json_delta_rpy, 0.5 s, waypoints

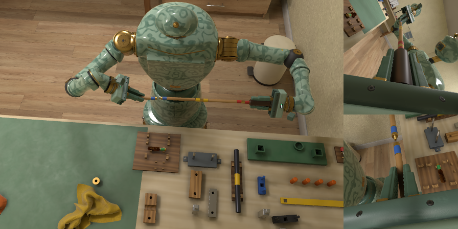R 430 -130 256, -1 82 -58, 100 2 1, 11. L 420 337 259, 1 -100 -1, -60 -1 80, 25. Base. Camera 1042 39 1295, -46 -3 -89, -7 100 0

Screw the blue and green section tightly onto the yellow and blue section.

{"right": {"position": {"x": -0.6, "y": 5.5, "z": 5.2}, "grip": 0.00}, "left": {"position": {"x": 0.0, "y": -0.2, "z": 0.1}, "rotation": {"roll": -0.3, "pitch": 0.0, "yaw": 0.0}, "grip": 0.00}}
